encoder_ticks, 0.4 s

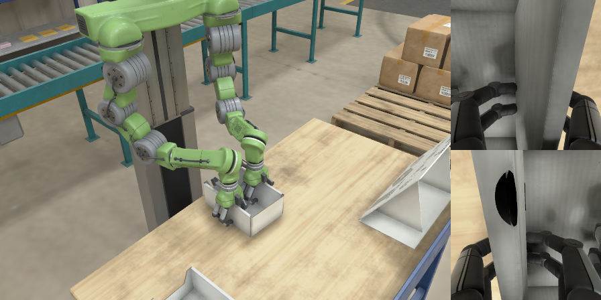R joints -21 -27 55 74 134 129 65, 398 -76 825, 0 -1 -100, 0 100 -1, 4, tips 20 -14 130, 18 7 130, -18 7 130, -18 -14 130. L joints -25 -26 51 80 130 133 66, 385 62 831, 0 2 -100, -1 100 2, 24, tips 18 20 127, 18 -20 126, -18 -20 127, -18 19 127. Torso joints 741. Base. Camera 1193 -727 1839, -64 52 -57, 66 75 -5
1807,1741,2675,2894,3567,3512,2789,4,20,-14,130,18,7,130,-18,7,130,-18,-14,130,1763,1754,2627,2955,3523,3561,2803,24,18,20,127,18,-20,126,-18,-20,127,-18,19,127,741,0,0,2048

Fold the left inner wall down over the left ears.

1809,1740,2670,2897,3578,3505,2793,0,19,2,120,17,-12,119,-19,-14,113,-19,12,109,1811,1736,2617,2985,3579,3538,2777,0,18,12,124,18,-7,121,-18,-6,121,-18,1,119,741,0,0,2048
